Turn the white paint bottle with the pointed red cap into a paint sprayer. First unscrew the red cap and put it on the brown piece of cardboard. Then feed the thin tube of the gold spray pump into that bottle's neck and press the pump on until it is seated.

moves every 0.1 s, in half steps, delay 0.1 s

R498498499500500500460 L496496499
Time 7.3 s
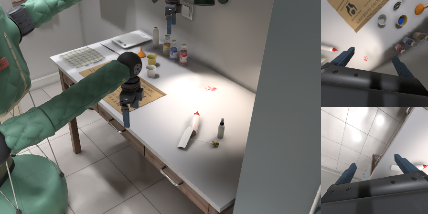C535 R473703518500600500521500598110e381664433 L513679664500600500521500598110e422640751

R505500503502506501460
R515506512502514501460
R527512522504522501481 L499496498
R538516529505528503500
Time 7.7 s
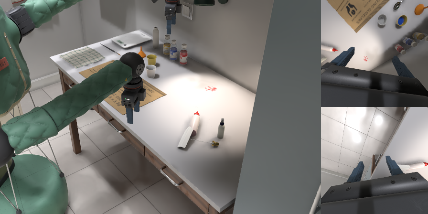C535 R477704521499600502531499595062e384665435 L513679664500600500521500598110e422640751

R542518530507532504500
R543518532507534504500
R543518532506534502500
R545518533506534502500
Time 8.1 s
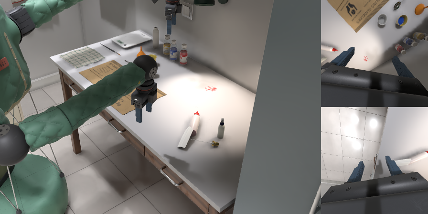C535 R487709528497600507554496584062e393668442 L513679664500600500521500598110e422640751

R543518532505532503500e543516540
R543518532507534504500e542512542
R545518533508534502500
R545518533506532502500
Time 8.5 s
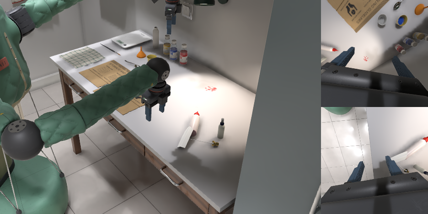C535 R498714535496599513574494567062e400670450 L513679664500600500521500598110e422640751

R543518532506532502500
R543518532506534502500
R545518533505534503500
R545516533507534504500
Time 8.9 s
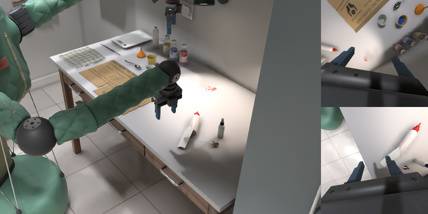C535 R507718542498599517587494549062e406673456 L513679664500600500521500598110e422640751

R545518533508534502500
R546518531506534502500e533514548
R545518533506534502500
R545516535506534502500
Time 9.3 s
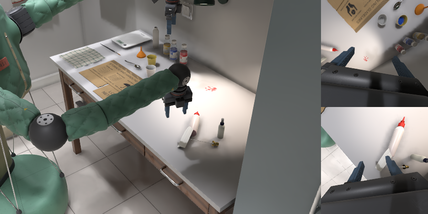C535 R519723551500597523598495521062e413676467 L513679664500600500521500598110e422640751

R544518530506532502500
R547518533508534502500
R545518533507534504500
R546516531505534503500
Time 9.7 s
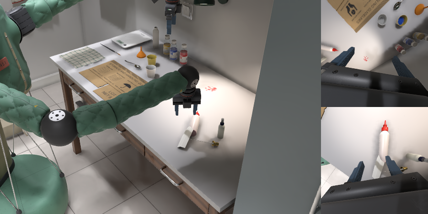C535 R530728558504596527600498495062e419680476 L513679664500600500521500598110e422640751

R542522530506530502500
R533532530504524501500e524520556
R521536522502516501500e519520546
R510534517e514526539
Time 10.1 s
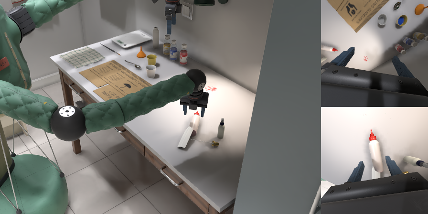C535 R538735565507596529597500477062e423682485 L513679664500600500521500598110e422640751

R502524507e511522530
R499506502501500498500
hold
hold
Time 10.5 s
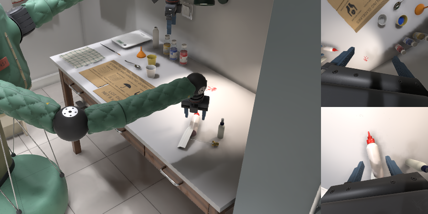C535 R538738565508595529597499476062e423684486 L513679664500600500521500598110e422640751

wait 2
R498496499
hold
R494492498
hold
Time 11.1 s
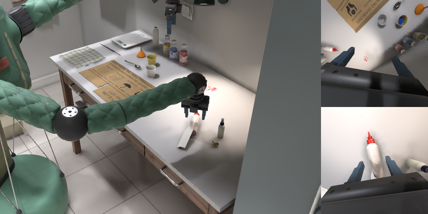C535 R538738566508595529597499476062e423684486 L513679664500600500521500598110e422640751

R497494497
hold
hold
R499518504502500501490
R501538511502498501500
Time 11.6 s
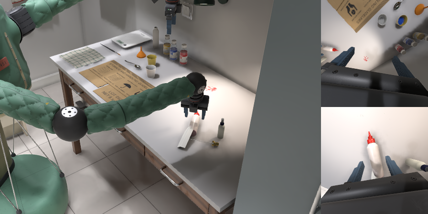C535 R538738565508595529597499476062e423685486 L513679664500600500521500598110e422640751

R503550513
R502548515
R499538510
R498526508e511516530
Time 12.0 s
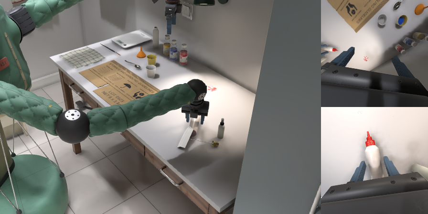C535 R539748568507595530597500477052e424690489 L513679664500600500521500598110e422640751

R499510504
hold
R498498499500500500482
hold
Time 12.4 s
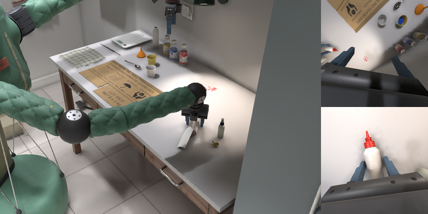C535 R539752569507595530597500477052e424691490 L513679664500600500521500598110e422640751

hold
hold
hold
hold
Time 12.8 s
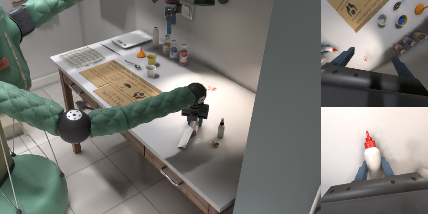C535 R539752569507595529597500477037e424691490 L513679664500600500521500598110e422640751

R496498499500500500496
hold
hold
R496482499 L496496478499518502460
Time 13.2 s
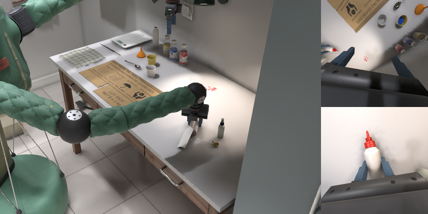C535 R539752569507595529597500477037e424691490 L513679664500600500521500598110e422640751

R496462499 L495494457497536503460
R495444497502500499500 L496492439495550505460
R490438497504500499500 L495492426493562504460e545500448
R482438497511504499500 L493494419492568506500e546500444
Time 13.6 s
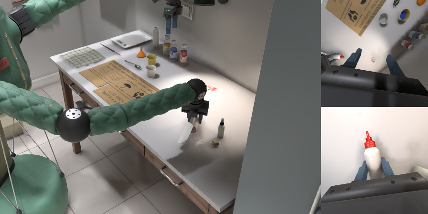C535 R538744569507595530597500477037e424687488 L513678654496600497549504587061e428640744

R473448499516506496500 L493490419491568504500e547506442
R465460499520506495500 L494492420489568503500e545510442
R459464499524506496500 L495494420489570503500e546512438
R457468497526508497500 L493492417487570503500e546514436
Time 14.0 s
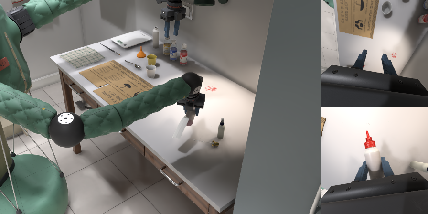C535 R533734569512590541596500473037e418688476 L512677636491599493586511550044e436640734

R457468497526508495500 L495492420485570502500e544514435
R457468499526508495500 L494492422485568502500
R457468497526508497500 L494492422485568500500
R458468493526506497500 L493492419484568500500
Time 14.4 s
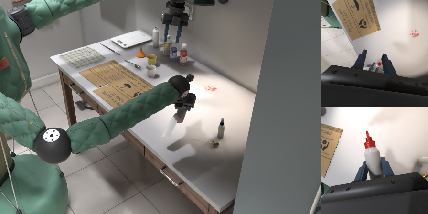C535 R524727569518580557594503467037e409695464 L511676619484598489599516498044e444642722

R459470491526506495500e462536463 L495492418482566499500e538518429
R462470488526508495500 L495494418480568497500e536518427
R465470484526508495500 L495490420478568496500e534524428
R465472482526508495500 L493492419478566496500e535528422
